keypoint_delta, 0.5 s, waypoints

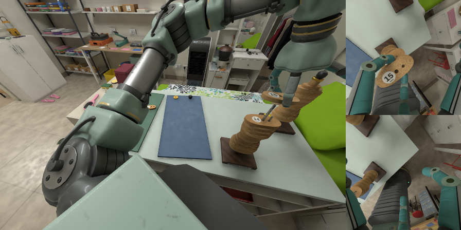R 562 193 140, 0 100 0, 4 0 -100, 131, tips 0 -112 126, 47 27 146, -47 27 146. L 327 194 268, 33 94 -6, 92 -34 -21, 99, tips 0 112 126, 30 -13 149, -25 -11 148. Base. Head 43 45. Camera 542, 0 71 70, 100 0 0

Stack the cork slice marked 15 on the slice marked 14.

R500500500499500505500500496t500500500i500500500m500500500 L491520497500492504533495502t500500500i490502498m510501497
